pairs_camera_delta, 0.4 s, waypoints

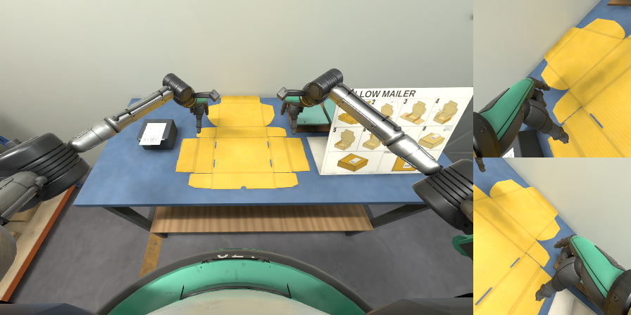R 194 -137 643, 1 64 77, -17 -75 63, 72, tips 15 -12 123, 15 105 124, 6 44 74, -10 40 66, -22 39 60. L -137 -150 695, 0 65 76, -16 75 -64, 72, tips 15 12 123, 15 -105 124, 6 -43 74, -10 -40 66, -22 -39 60. Base. Head -1 52. Camera 563, 0 -57 -82

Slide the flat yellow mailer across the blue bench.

R: position x=-15 y=-13 z=+51 rotation rx=+0.3 ry=-0.7 rz=-1.1 grip=-1 thumb thumb_x=+0 thumb_y=+0 thumb_z=+0 index index_x=+1 index_y=+0 index_z=+1 middle middle_x=+0 middle_y=+0 middle_z=+0 ring ring_x=+0 ring_y=+0 ring_z=+1 little little_x=+0 little_y=+0 little_z=+0 | L: position x=+0 y=+0 z=-1 rotation rx=+0.2 ry=-0.1 rz=+0.0 grip=+1 thumb thumb_x=+0 thumb_y=+0 thumb_z=+0 index index_x=+0 index_y=+0 index_z=+1 middle middle_x=+0 middle_y=+0 middle_z=+0 ring ring_x=+0 ring_y=+0 ring_z=+0 little little_x=+0 little_y=+0 little_z=+0 | base forward=+0 left=+0 turn_left=+0.0
